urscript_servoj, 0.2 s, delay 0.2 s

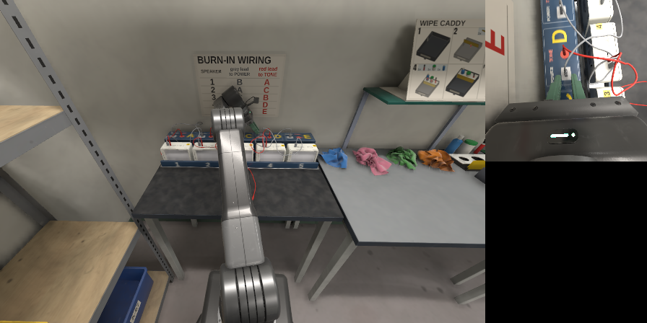R joints -12 66 26 -34 93 100, 796 -26 151, 2 -56 -83, -100 -3 -1, 19. Torso joints 368. Base. Head 3 38. Camera -81 5 623, 79 4 -62, 5 -100 0
servoj([-0.2088, 1.1589, 0.4548, -0.5907, 1.6291, 1.7472])
rq_move(210)
set_torso([0.368])
set_base([0.000, 0.000, 0.0000])
set_head([0.0521, 0.6623])

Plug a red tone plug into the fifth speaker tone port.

servoj([-0.2340, 1.1363, 0.2048, -0.4348, 1.8602, 1.6622])
set_base([0.000, 0.000, 0.0002])
